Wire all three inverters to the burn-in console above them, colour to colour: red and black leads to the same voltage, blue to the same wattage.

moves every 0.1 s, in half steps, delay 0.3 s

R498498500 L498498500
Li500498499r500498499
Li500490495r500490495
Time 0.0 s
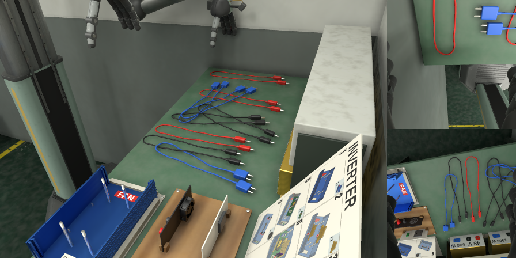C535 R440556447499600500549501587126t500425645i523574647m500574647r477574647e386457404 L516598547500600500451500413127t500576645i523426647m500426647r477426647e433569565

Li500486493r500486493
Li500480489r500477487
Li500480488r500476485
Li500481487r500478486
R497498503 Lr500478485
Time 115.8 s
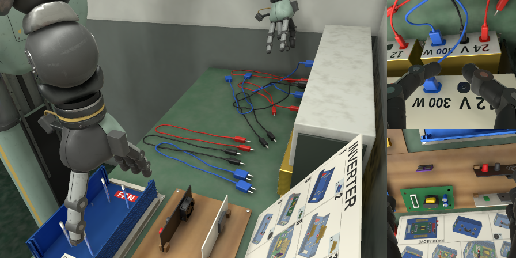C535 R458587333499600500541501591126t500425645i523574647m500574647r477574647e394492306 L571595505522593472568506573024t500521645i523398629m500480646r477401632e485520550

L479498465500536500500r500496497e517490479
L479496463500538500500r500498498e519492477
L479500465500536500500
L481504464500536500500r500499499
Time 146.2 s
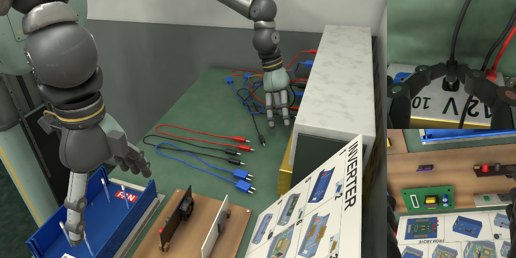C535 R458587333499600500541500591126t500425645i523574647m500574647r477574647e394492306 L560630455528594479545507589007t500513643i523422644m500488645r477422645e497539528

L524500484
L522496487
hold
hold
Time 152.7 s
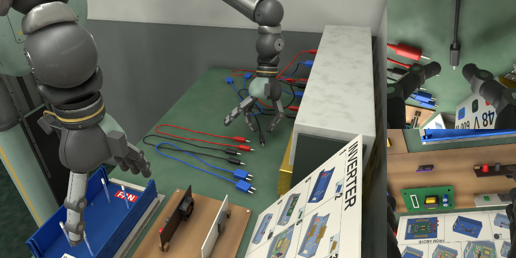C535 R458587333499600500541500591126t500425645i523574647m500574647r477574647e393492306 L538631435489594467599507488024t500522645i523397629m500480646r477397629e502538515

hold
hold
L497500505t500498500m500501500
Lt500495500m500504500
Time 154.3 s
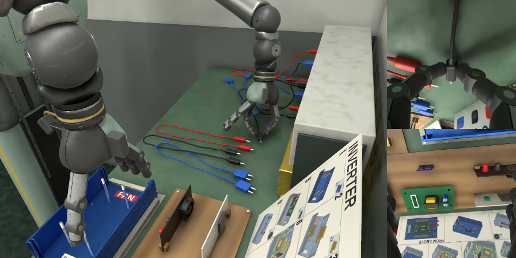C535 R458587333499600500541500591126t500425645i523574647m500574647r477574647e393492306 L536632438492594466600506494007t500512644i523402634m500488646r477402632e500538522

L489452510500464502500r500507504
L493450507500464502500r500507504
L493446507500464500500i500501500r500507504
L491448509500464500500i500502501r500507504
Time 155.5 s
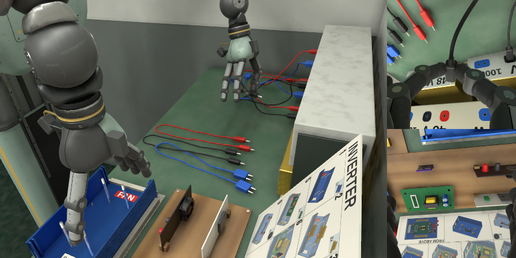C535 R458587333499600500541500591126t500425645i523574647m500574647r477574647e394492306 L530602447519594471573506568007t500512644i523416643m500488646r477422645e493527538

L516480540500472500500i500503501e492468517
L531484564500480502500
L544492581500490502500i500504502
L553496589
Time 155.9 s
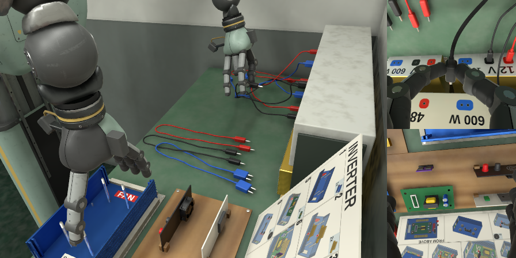C535 R458587333499600500541500591126t500425645i523574647m500574647r477574647e394492306 L530597451526594476554506584007t500512644i523418643m500488646r477422645e493523540

L557500591
L559498591
L557498591
L557498589
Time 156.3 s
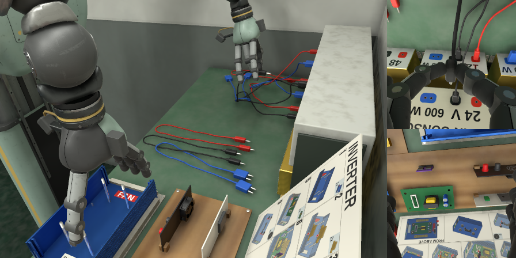C535 R457587333499600500541500591126t500425645i523574647m500574647r477574647e394492306 L541595468527594478548507588007t500512644i523421645m500488646r477422645e485523549

L557498591e486492514
L557498589
L559500587
L562504578
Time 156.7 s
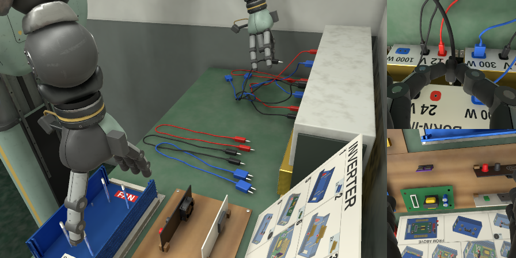C535 R458587333499600500541500591126t500425645i523574647m500574647r477574647e394492306 L554595488526594478548507587007t500512644i523422645m500488646r477422645e481522554

L569512545
L572522510
L559524490
L540516484502498498500
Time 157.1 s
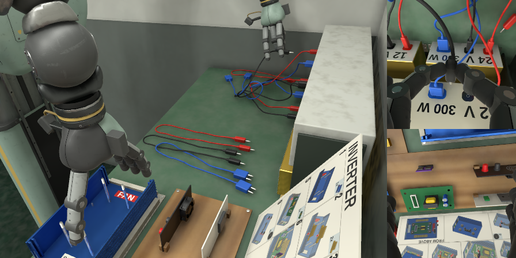C535 R458587333499600500541501591126t500425645i523574647m500574647r477574647e394492306 L568596506526594478548507587007t500512644i523422645m500488646r477422645e483522552

L519506489
hold
hold
hold
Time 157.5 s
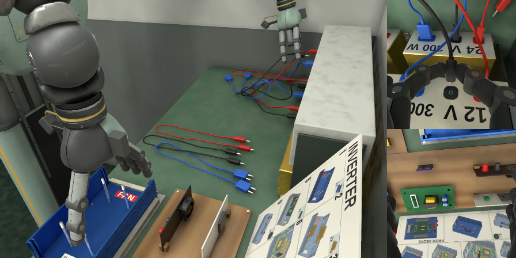C535 R458587333499600500541501591126t500425645i523574647m500574647r477574647e394492306 L580601504527594478548507588007t500512644i523422645m500488646r477422645e490524543

hold
hold
hold
hold
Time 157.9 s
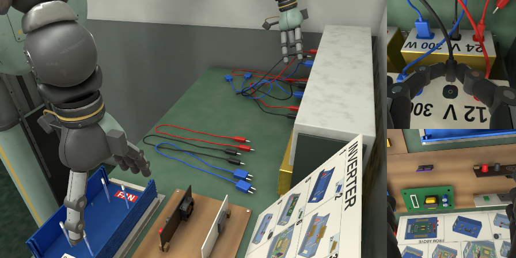C535 R457586333499600500541501591126t500425645i523574647m500574647r477574647e394492306 L580601504527594479548506588007t500512644i523422645m500488646r477422645e490524543

hold
hold
hold
hold
L509496493
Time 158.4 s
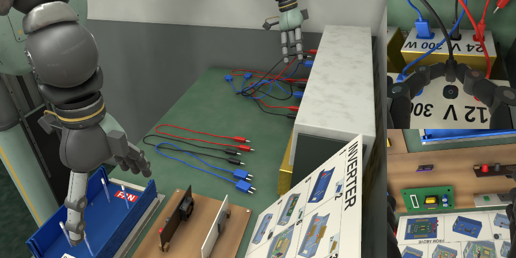C535 R458587333499600500541501591126t500425645i523574647m500574647r477574647e394492306 L580601504527594479548506588007t500512644i523422645m500488646r477422645e490524543

L520496487500498500500
L520496487
L513498492500498500500
L509498495
L505496495
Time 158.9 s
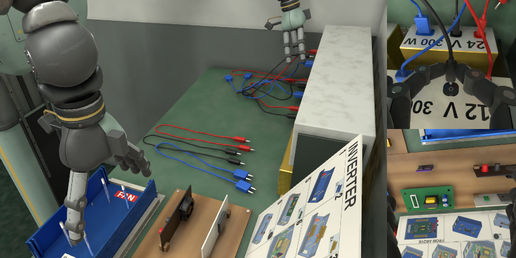C535 R458587333499600500541501591126t500425645i523574647m500574647r477574647e394492306 L583601503527594479547506588007t500512644i523422645m500488646r477422645e493524539

L504496497
L501498496
L502498498t500469481m500547463
hold
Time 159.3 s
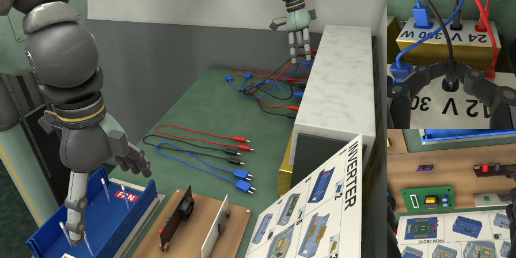C535 R458587333499600500541501591126t500425645i523574647m500574647r477574647e394492306 L586601502527594479546507588007t500512644i523422645m500488646r477422645e495524536

hold
hold
L507500493
L514500488
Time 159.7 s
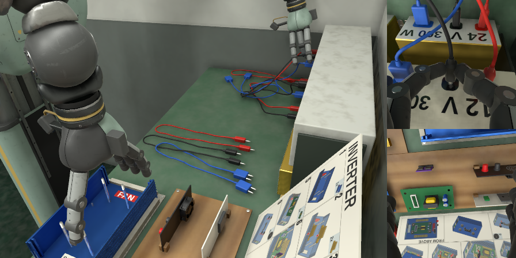C535 R457587333499600500541500591126t500425645i523574647m500574647r477574647e394492306 L586601501527594479546507588007t500512644i523422645m500488646r477422645e495524535

L520500483
L522500481
L520496483
Lt500469480m500546465
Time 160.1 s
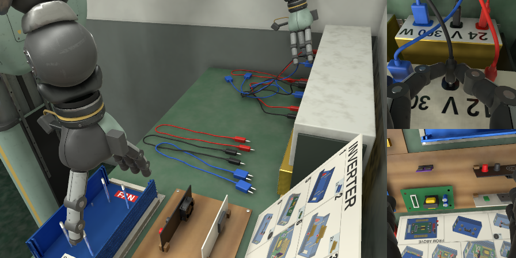C535 R457586333499600500541501591126t500425645i523574647m500574647r477574647e394492306 L587601501527594479546507589007t500512644i523422645m500488646r477422645e497524532

hold
L510500488
hold
hold
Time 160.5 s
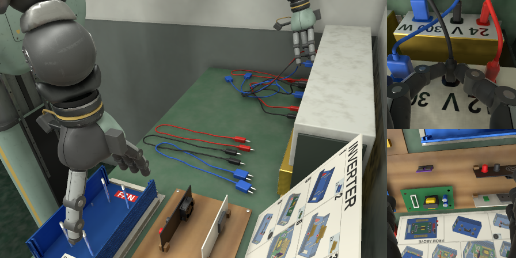C535 R457586333499600500541500591126t500425645i523574647m500574647r477574647e394492306 L589601500527594479546506589007t500512644i523422645m500487646r477422645e498524530

L501500496
L492500501
L492500503
hold
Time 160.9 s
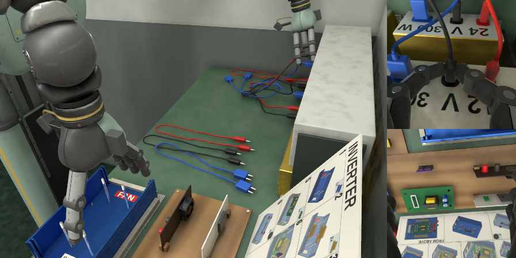C535 R457586333499600500541500591126t500425645i523574647m500574647r477574647e394492306 L589601500527594479546506589007t500512644i523422645m500487646r477422645e498524530

hold
L496496501 B500500500
hold
hold
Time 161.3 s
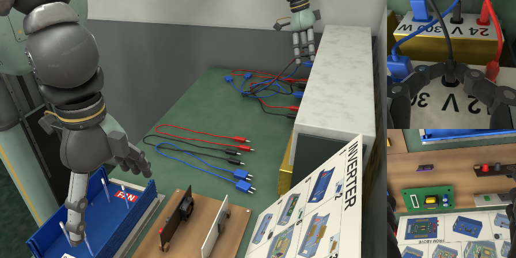C535 R458587333499600500541501591126t500425645i523574647m500574647r477574647e394492306 L588601500527594479546507588007t500512644i523422645m500487646r477422645e497524533

hold
Lt500480489m500532482
L496498499t500496499m500506498
Lt500501500m500500501
Lm500499500
L496500499t500500499
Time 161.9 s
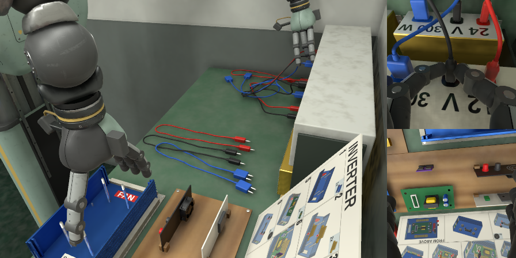C535 R458587333499600500541501591126t500425645i523574647m500574647r477574647e393492306 L588601500527594479546507588008t500512644i523422645m500487646r477422645e497524533

Lt500500499m500500499
Lt500503499m500497499
Lt500509500i500489494m500492499r500489494
L496498501t500514501i500485491m500489500r500484491
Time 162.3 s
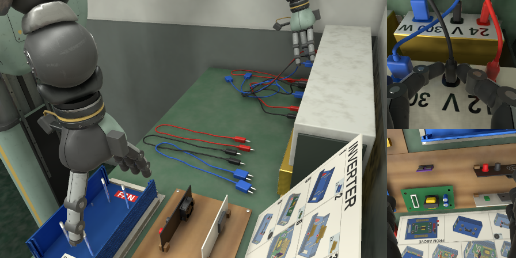C535 R458587333499600500541500591126t500425645i523574647m500574647r477574647e394492306 L588601500527594479546506588012t500514644i523422645m500485646r477422645e497524533

Lt500511501i500484491m500492501r500484490
Lt500506501i500486490r500487491
Li500490492r500490492
L492490501i500493494
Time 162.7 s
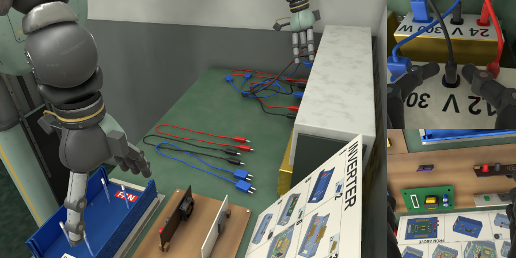C535 R457587333499600500541500591126t500425645i523574647m500574647r477574647e393492306 L588601500527594479546506588032t500525644i523409638m500476646r477408638e497524533

L484468504
L473456510500496500500r500498498
L462462514500488500500
L456478514500478500500
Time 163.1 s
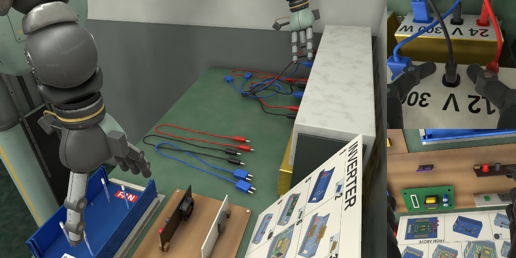C535 R458587333499600500541501591126t500425645i523574647m500574647r477574647e393492306 L587599501527594479546506588035t500527645i523399630m500475647r477399630e496523535

L460490514500470500500
L464498513500466500500
L460502514500464500500
L457502512500464500500
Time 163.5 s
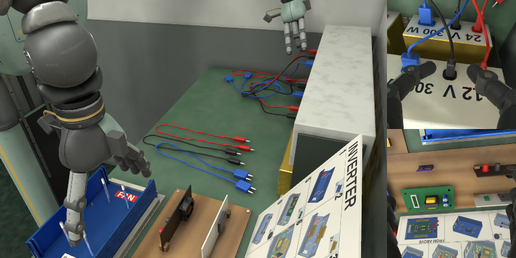C535 R457586333499600500541500591126t500425645i523574647m500574647r477574647e393492306 L579593504530594483533506594035t500527645i523398630m500475647r477398629e489522545

L456502514500464500500
L454502515498462500500
L454502517498462500500
L456502516500464500500
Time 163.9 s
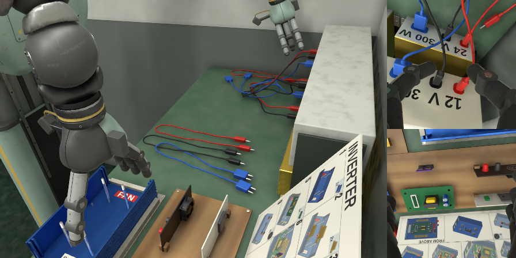C535 R458587333499600500541500591126t500425645i523574647m500574647r477574647e394492306 L571594507534594492506506600035t500527645i523398630m500475647r477398629e484523551

L456504514500464500500
L456504514500462500500
L458506514500464500500
L460508516500464500500
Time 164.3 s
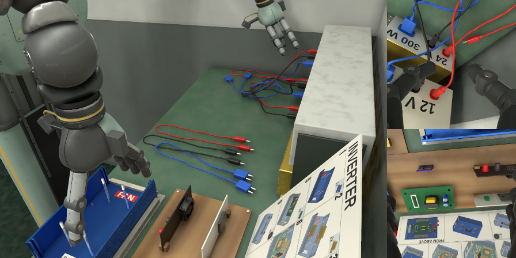C535 R457587333499600500541500591126t500425645i523574647m500574647r477574647e394492306 L561595511535594501478507597035t500527645i523398630m500475647r477398629e479523556

L462510516500464500500
L464510515500464500500
L464512517500464502500e506494497
Re504500501 L464514517500462502500e507484495
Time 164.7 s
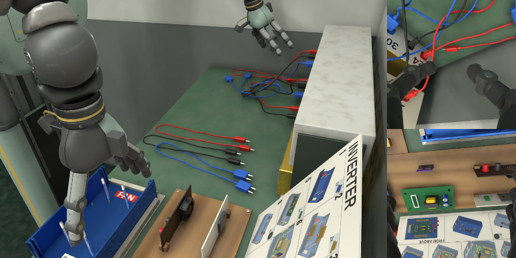C535 R457587333499600500541500591126t500425645i523574647m500574647r477574647e394492306 L553598515534594511452507588035t500527645i523398630m500475647r477398629e477523558

Re504502501 L468516515500464500500e507480493
Re504502501 L468516515500464500500e509480493
L468516517500464500500e509482491
Re504498501 L468516517500464500500e509482491
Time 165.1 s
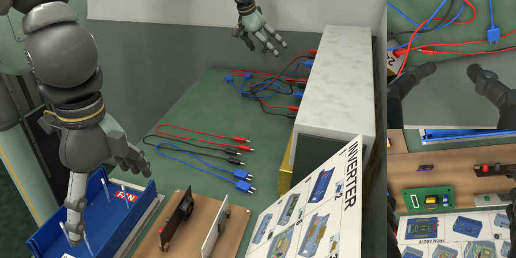C535 R458587333499600500541501591126t500425645i523574647m500574647r477574647e394492306 L546601519529594520430507571035t500527645i523398630m500475647r477398629e477521558

L470516516500464500500e510482488
L470516518500462500500e510484488
L470516516500464500500e509488491
L472518514500464500500e510488488
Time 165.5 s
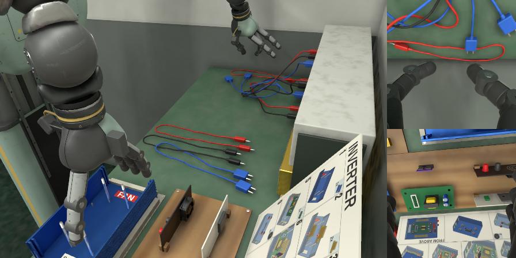C535 R457587333499600500541501591126t500425645i523574647m500574647r477574647e394492306 L539605523523594527413507549035t500527645i523398630m500475647r477398629e478517556

L474518514500462502500e514490486
L474522516500462500500e512498488
L466538519500464500500e509508493
L463550524500464500500
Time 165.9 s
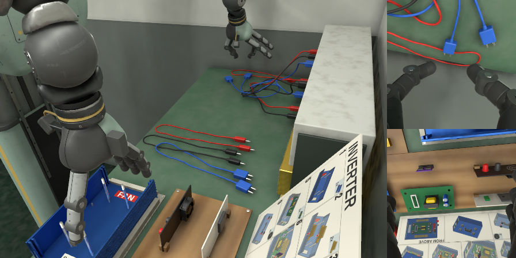C535 R457587333499600500541500591126t500425645i523574647m500574647r477574647e394492306 L533609527514594532403507523035t500527645i523398630m500475647r477398629e480515554

L467552523498468500500
L474546518498472500500
L479534511500478500500
L487522506500486500500
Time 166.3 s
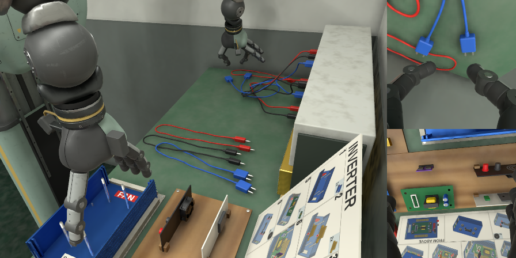C535 R458587333499600500541500591126t500425645i523574647m500574647r477574647e394491306 L527619531505594535400506497035t500527645i523398630m500475647r477398629e481517554

L492508503500494500500
hold
hold
hold
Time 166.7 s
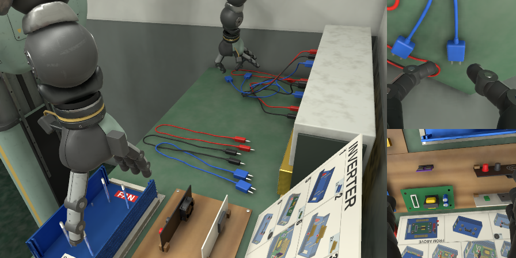C535 R458587333499600500541500591126t500425645i523574647m500574647r477574647e394491306 L524625533501594535401506485035t500527645i523398630m500475647r477398629e481519554

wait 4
L497512505500498498500
L495528509500496498500
L495538509500496500500
L496538503
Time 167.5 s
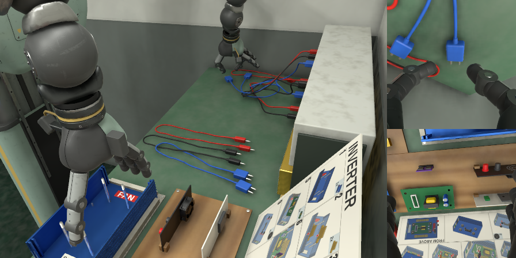C535 R458587333499600500541500591126t500425645i523574647m500574647r477574647e394491306 L524625533501594535401506485035t500527645i523398630m500475647r477398629e481519554

L496530501
L498520500
L498508500
hold
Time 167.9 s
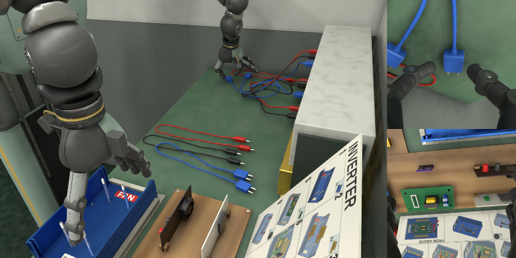C535 R458587333499600500541501591126t500425645i523574647m500574647r477574647e394491306 L523633534500594535402506483035t500527645i523398630m500475647r477398629e483522552

hold
hold
Lt500497500m500504500
Lt500496500m500505500
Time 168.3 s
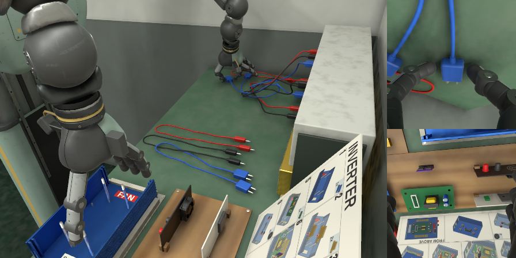C535 R457587333499600500541500591126t500425645i523574647m500574647r477574647e394491306 L523635534500594535402506483035t500527645i523398630m500475647r477398629e483522551

L498498500m500505500
Lt500495500m500505500
Lt500495500m500505500
Lm500505500
Lt500495499m500509497
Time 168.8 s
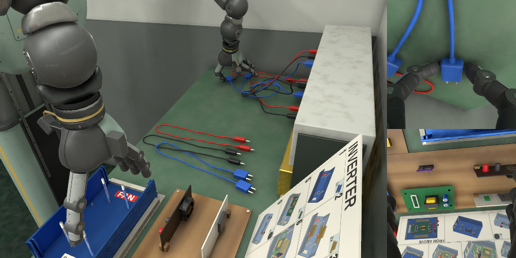C535 R457587333499600500541500591126t500425645i523574647m500574647r477574647e394491306 L523635534500594535402506483026t500523645i523398630m500480647r477398629e483522552

L498496500t500482493i500504504m500528486r500503503
L498480500t500470485i500506505m500542472r500505504
L498462498t500475488i500506505m500535480r500506505
L497450490500506500500t500482492i500506505m500526488r500506505
L494448485500516500500t500485494i500506505m500522490r500506505
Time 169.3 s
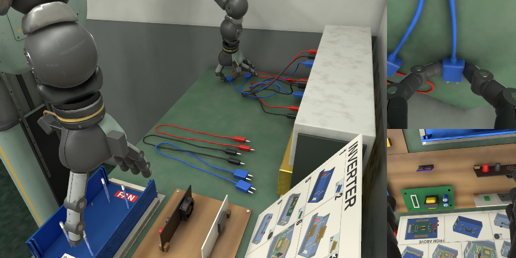C535 R458587333499600500541500591126t500425645i523574647m500574647r477574647e394491306 L523634534500594535402506483020t500521645i523399631m500484646r477399630e483522552

L493450481502526500500i500507505r500507505
L493454477502532500500r500507504
L492456475500536500500r500507504
L492456473500536500500i500504502r500507504
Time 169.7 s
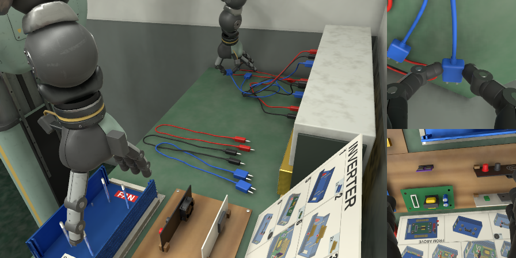C535 R457587333499600500541501591126t500425645i523574647m500574647r477574647e394491306 L523624532503594534401507491020t500521644i523407637m500483646r477406636e480520555

L491458469500536500500i500504502r500507504e492480503
L491462467500536500500i500505503r500507504e501472496
L493466463500536500500i500505503r500507503e500476498
L491474463500536500500
